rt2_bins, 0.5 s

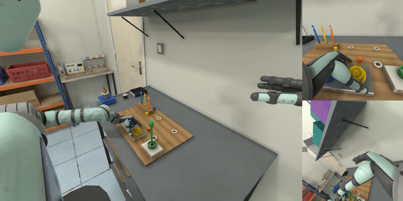R 424 -161 452, -16 99 -5, 99 15 -6, 81, tips 13 -10 103, 18 89 104, 3 90 105. L 439 314 50, 23 -63 -74, -92 -38 4, 57, tips 13 8 104, 13 -86 105, 6 -36 63. Base. Camera 147 -207 548, 54 69 -48, 78 -63 -3

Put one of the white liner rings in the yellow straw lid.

0 128 128 128 128 128 128 0 128 128 128 128 128 128 128 128 128 149 100 142 141 131 92 127 128 122 122 128 134 122 128 128 128 128 128 128
